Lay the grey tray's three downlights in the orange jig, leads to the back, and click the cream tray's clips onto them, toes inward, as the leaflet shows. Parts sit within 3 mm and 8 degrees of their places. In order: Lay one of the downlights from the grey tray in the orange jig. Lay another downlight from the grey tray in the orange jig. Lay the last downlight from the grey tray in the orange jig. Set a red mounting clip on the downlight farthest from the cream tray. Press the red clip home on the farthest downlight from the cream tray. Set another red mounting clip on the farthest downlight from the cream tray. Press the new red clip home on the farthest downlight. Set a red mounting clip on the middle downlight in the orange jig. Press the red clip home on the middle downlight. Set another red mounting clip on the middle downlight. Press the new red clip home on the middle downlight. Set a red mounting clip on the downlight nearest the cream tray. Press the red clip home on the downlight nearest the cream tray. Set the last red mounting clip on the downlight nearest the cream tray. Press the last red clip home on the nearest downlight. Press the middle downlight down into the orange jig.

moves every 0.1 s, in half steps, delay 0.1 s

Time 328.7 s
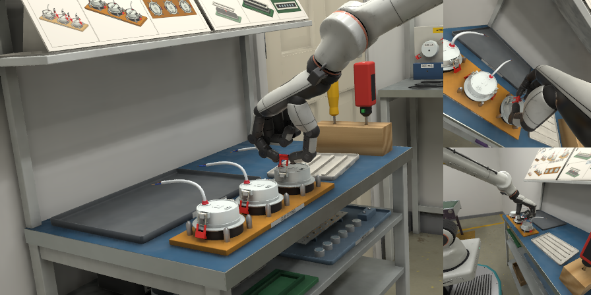C513 R525578540502599511417495556007t525546655i526587657m509561605r486557593l469555584e638485460

Ri500495500
Rt500499500i500499499l501500500
Rm500500499r500501499l501500499
Rm500500498
Rt500501500i500498500r500500498l500500498
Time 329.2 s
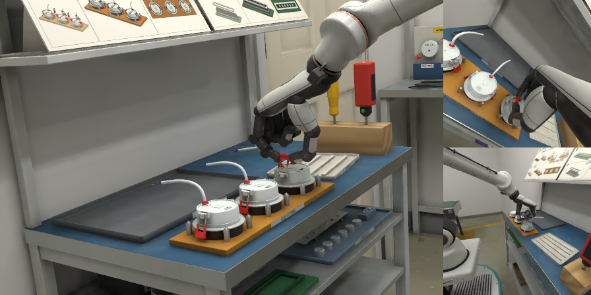C513 R525578540502599511417495556006t525545655i525585656m509561605r486557593l470556584e638485460

Rt500502499m500500498
R501500497r500500499
R495498491
R490496482t500501500
R489498479
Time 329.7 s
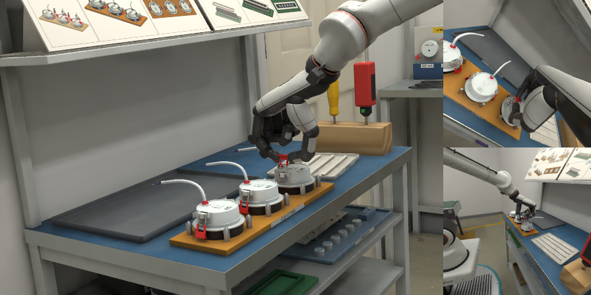C513 R524578539501599511417495556005t525546654i525584657m509562602r486557591l469556582e638485460

R489502479
R489506479
R489510479
R489514480
R490518482
